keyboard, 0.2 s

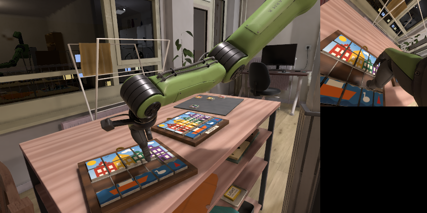R -60 269 462, 15 98 11, -34 -5 94, 33, tips 15 14 124, 15 80 125, 6 43 74, -10 40 66. Base. Camera 335, -1 29 96, 100 5 0

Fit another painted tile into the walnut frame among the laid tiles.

B 0 0 -1.4
